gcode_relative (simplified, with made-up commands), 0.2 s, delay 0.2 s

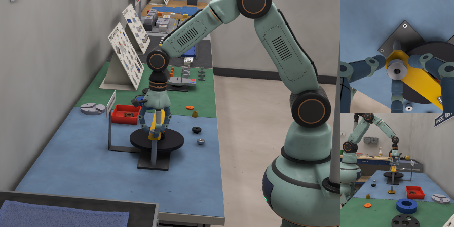R 471 -44 998, 1 0 -100, 24 -97 0, 38, tips 0 -27 146, 23 13 146, -23 13 146. Base. Camera 350 1487 1648, 5 -93 -36, -100 -7 6

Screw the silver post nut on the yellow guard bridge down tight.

G91 G1 X0.0 Y0.0 Z0.0 A0.1 B0.0 C24.0 S39.1
M100 (index) 1.1 1.0 0.1
